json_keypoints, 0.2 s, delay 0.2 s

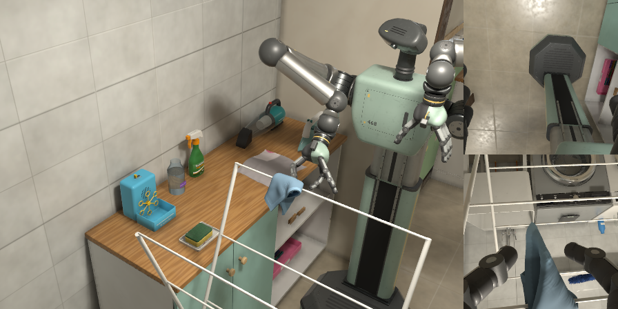R 539 -113 1205, 81 10 -57, -10 99 2, 44, tips 0 -31 145, 23 102 130, 0 30 147, -23 101 131. L 367 185 1365, 0 0 -100, 0 -100 0, 126, tips 0 76 145, 23 -74 147, 0 -74 147, -23 -74 147. Camera 1748 468 2097, -70 -50 -51, -59 81 1
{"right": {"points": [441.5, -124.7, 1273.5, 542.5, -144.8, 1204.2, 536.0, -81.5, 1205.5], "thumb": [0.0, -31.3, 145.1], "index": [23.0, 101.9, 129.6], "middle": [0.0, 30.0, 146.7], "ring": [-23.0, 100.7, 130.9]}, "left": {"points": [366.1, 185.1, 1485.1, 366.5, 112.1, 1365.1, 366.5, 258.2, 1365.2], "thumb": [0.0, 75.7, 144.9], "index": [23.0, -74.1, 146.5], "middle": [0.0, -74.1, 146.5], "ring": [-23.0, -74.1, 146.5]}}

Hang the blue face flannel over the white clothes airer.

{"right": {"points": [418.3, -127.0, 1279.5, 511.0, -147.7, 1199.4, 504.5, -83.3, 1201.4], "thumb": [0.0, -32.2, 145.0], "index": [23.0, 102.2, 129.3], "middle": [0.0, 29.5, 146.6], "ring": [-23.0, 103.4, 128.3]}, "left": {"points": [366.8, 184.5, 1485.0, 367.2, 111.6, 1364.8, 367.3, 257.7, 1365.1]}}
